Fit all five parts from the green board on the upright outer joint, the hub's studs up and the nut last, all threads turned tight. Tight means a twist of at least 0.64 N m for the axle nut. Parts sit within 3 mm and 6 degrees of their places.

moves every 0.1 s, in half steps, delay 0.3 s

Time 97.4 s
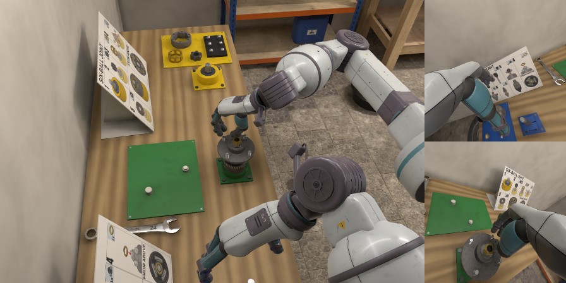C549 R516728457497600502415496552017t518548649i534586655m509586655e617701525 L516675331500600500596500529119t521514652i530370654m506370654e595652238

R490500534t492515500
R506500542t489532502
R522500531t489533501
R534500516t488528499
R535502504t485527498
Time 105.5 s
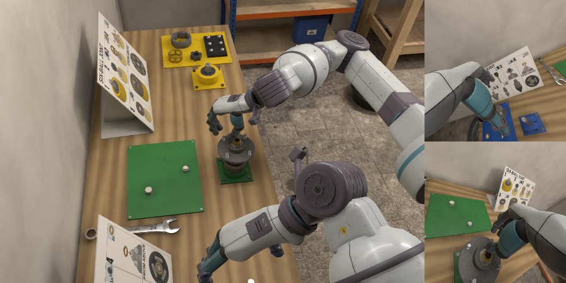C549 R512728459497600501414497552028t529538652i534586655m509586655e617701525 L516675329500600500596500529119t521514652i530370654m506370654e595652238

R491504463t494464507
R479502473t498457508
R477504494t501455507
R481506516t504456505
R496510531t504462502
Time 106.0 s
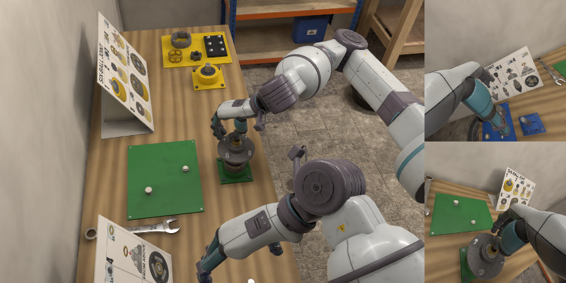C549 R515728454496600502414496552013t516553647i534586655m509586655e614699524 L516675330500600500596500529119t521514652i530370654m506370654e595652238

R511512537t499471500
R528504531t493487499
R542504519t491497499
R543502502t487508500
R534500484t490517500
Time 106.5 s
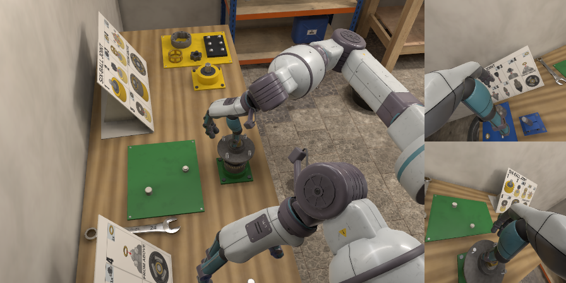C549 R510728456497600501414497552057t533509654i534586655m509586655e613699524 L516675329500600500596500529119t521514652i530370654m506370654e595652238

R514502467t495521500
R497500460t499520499
R490486465t502515499
R494470477
R512456498t502505500
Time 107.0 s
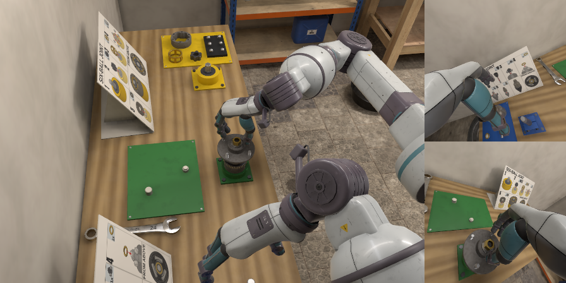C549 R518729456497600502414496552050t519515654i534586655m509586655e618701525 L517675330500600500596500529119t521514652i530370654m506370654e595652238

R529450515t501502500
R525466516
hold
R500500500t500499500
hold
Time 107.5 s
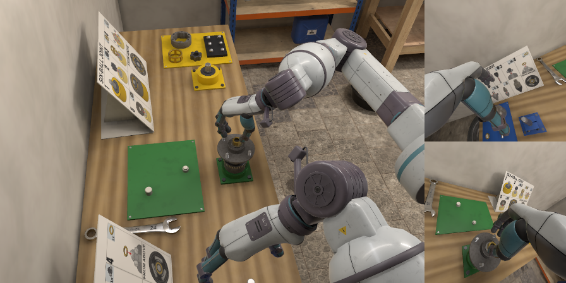C549 R520720452497600502414496551035t522531653i534586655m509586655e614699524 L516675329500600500596500529119t521514652i530370654m506370654e595652238

hold
hold
R500510500
R500522500
R498534498
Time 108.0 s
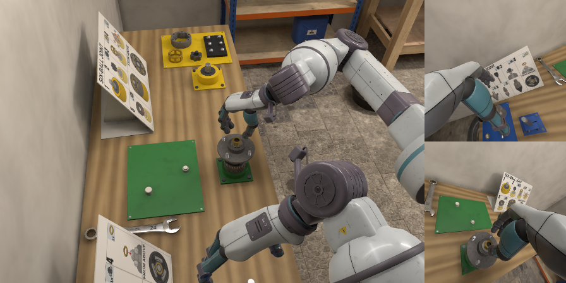C549 R521719452497600502414497551035t521530653i534586655m509586655e614699524 L516675329500600500596500529119t521514652i530370654m506370654e595652238

R498538498
R500532500
R500520500
R491512498
R479508498
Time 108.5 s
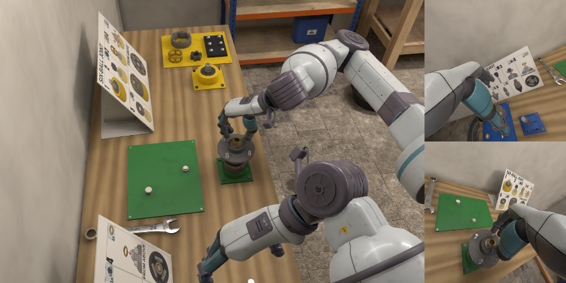C549 R521725452497600502414497551036t521530653i534586655m509586655e616700525 L516675329500600500596500529119t521514652i530370654m506370654e595652238

R465506496
R457502496
R457500510t500504500
R466502525t500506499
R486502535t498507499
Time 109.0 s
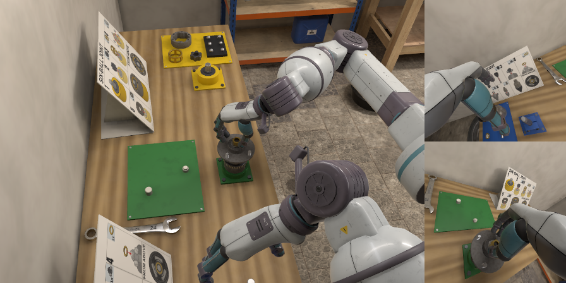C549 R518729452497600502414497551037t521528653i534586655m509586655e614700524 L517675329500600500596500529119t521514652i530370654m506370654e595652238

R505500540t497506499
R524500530e539514515
R537500515t495499500
R540502495t495495501
R534504475t496489502
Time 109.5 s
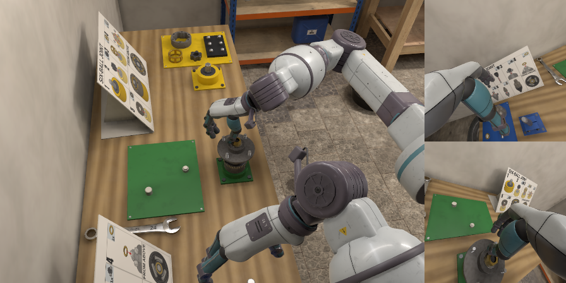C549 R510729457498600502414497551031t524534653i534586655m509586655e614700524 L516675329500600500596500529119t521514652i530370654m506370654e595652238

R517504462t500487503
R500504457t505481504
R483504461t507476506
R472502469t515471507
R467504486t519471507
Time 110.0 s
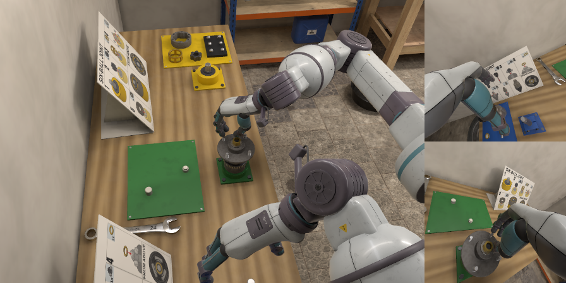C549 R517728457496600502414496552018t512547649i534586655m509586655e618701526 L516675330500600500596500529119t521514652i530370654m506370654e595652238

R470508503t525473506
R484510515t530478506
R502510520t535485505
R521510514t533491504
R533512504t534494501
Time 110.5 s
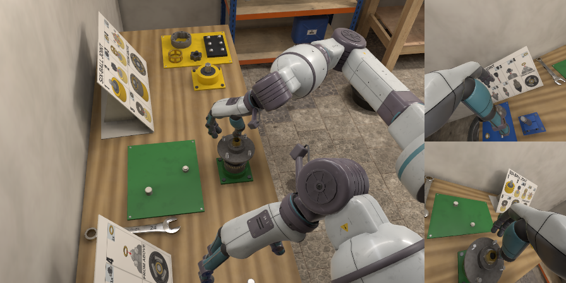C549 R511728456498600502413497550037t499529650i534586655m509586655e612698524 L517675330500600500596500529119t521514652i530370654m506370654e595652238

R536512485t531493500
R532512466t526490500
R517510450t523484501
R500508443t523477503
R482508444t524470504
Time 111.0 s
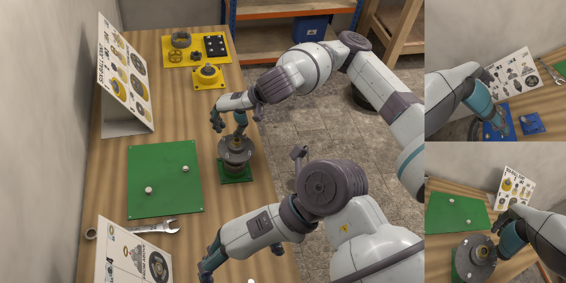C549 R516728461498600502414497550031t522535652i534586655m509586655e619702526 L517675330500600500596500529119t521514652i530370654m506370654e595652238

R469504451t530467505
R466494458t536465504
R475480462t539468504
R519464470t541471503
R561458489t513493500
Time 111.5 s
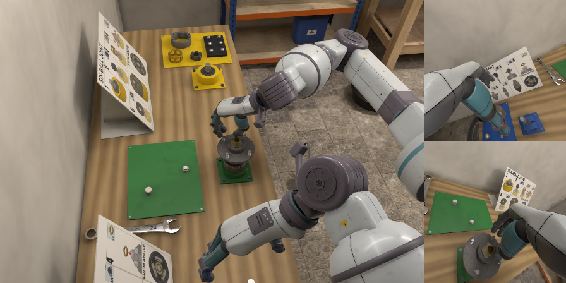C549 R514728456498600502414497550026t506539649i534586655m509586655e614699525 L517675331500600500596500529119t521514652i530370654m506370654e595651239

R554468508t485514500
R525488512t480520500
hold
Rt493508499
hold
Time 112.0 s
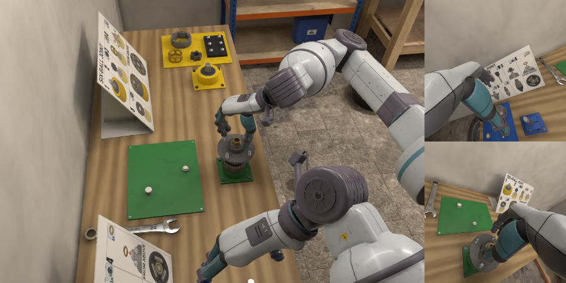C549 R519719451497600502414496550051t536514654i534586655m509586655e613699524 L517675328500600501596500529119t521514652i530370654m506370654e595652237

hold
hold
R500498502
R498500500
hold
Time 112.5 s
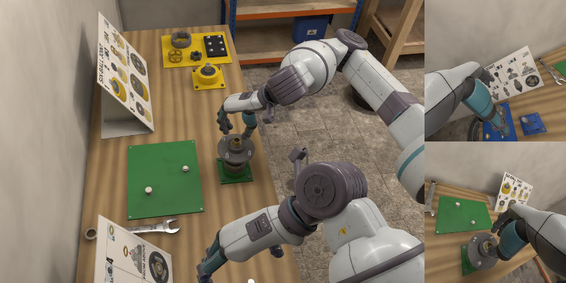C549 R520719452497600502414497551036t521530653i534586655m509586655e614699524 L516675329500600500596500529119t521514652i530370654m506370654e595652238

hold
hold
Rt500499501i500502501m500499499
Rt500490502i498513503m499490493
Rt500475502i494528502m499473472
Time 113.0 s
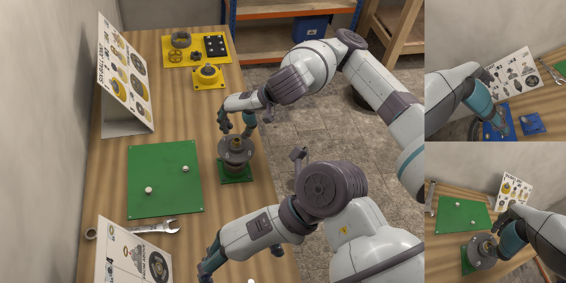C549 R520719452497600502414497551036t521530653i534586655m509586655e614699524 L516675329500600500596500529119t521514652i530370654m506370654e595652238

Rt500464499i491535499m499471454
Rt501470498i492528496m503484453
Rt500479496i493517495m502495472
Rm500498488
Rm500498492
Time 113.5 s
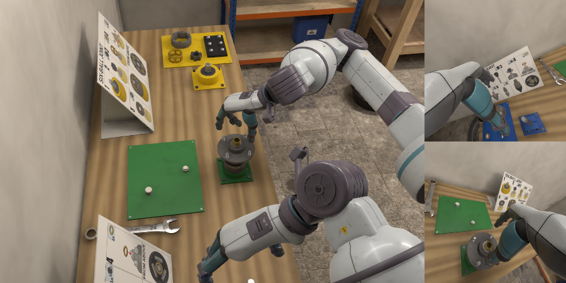C549 R520719452497600502414497551066t521501655i527619656m508556617e614699524 L516675329500600500596500529119t521514652i530370654m506370654e595652238

hold
hold
hold
hold
hold
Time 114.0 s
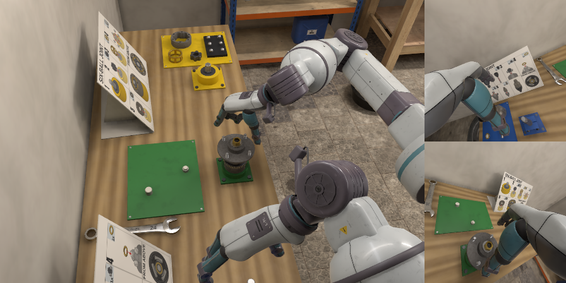C549 R520719452497600502414497551083t521487652i522625654m508554593e614699524 L516675329500600500596500529119t521514652i530370654m506370654e595652238

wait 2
R486502490500496500500t500508501i500497500
R472504479500492500500t500512501i500494500
R455508466500480500500t500514501i500491500
R445512455500468500500t500512501i500492499
R443510456498464502500t500511500i500492499
R448510459498462502500t500511500i500491500
R451510464498462502500t501510496i500490496
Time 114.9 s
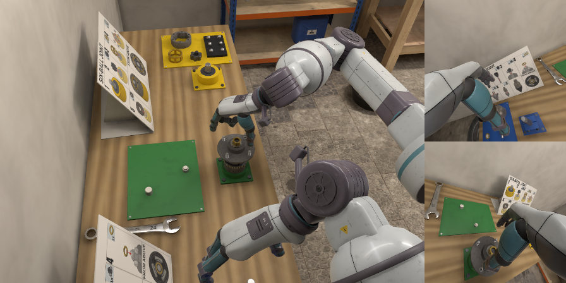C549 R514720448497600502410497544068t521498653i522617655m508554593e610696523 L516675329500600500596500529119t521514652i530370654m506370654e595651238

R453510466498462502500t501511489i500490491
R455510468498462502500t502511484i502490486
R457510467498460502500t502508485i503491484e482498493
R459510467496460501500t502506490i503491489e480500491
R460510469496462501500t501507495i501497495e478498492
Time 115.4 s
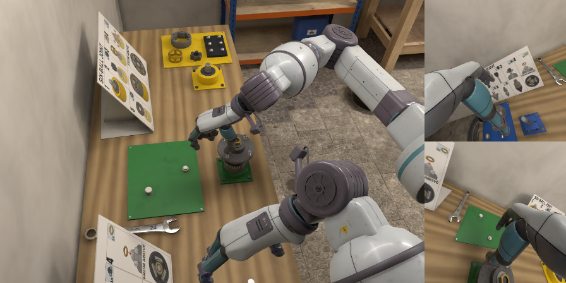C549 R501723438497600501401497515045t522513651i522603653m508554593e602692520 L516675329500600500596500529119t521514652i530370654m506370654e595651238

R460510471498462502500t500505498i500497499
R460512473498462502500t499502499i500497500
R460510473498462502500
R462510470498462500500t500501500
R462512470498462500500i500499500
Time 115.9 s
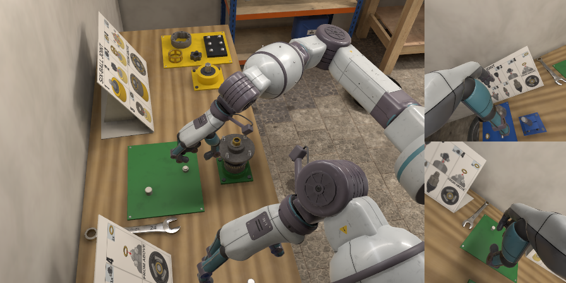C549 R490725429497600500402497479025t525527633i525590635m508554593e596690517 L516675329500600500596500529119t521514652i530370654m506370654e595652238

R462512472498462502500t501505499i501495498m500500497e464498480
R462512472498462502500t500501500i500499500m500501500
R462514472498462500500i500501500m500500501
R462512470498462500500
R462514470498462500500
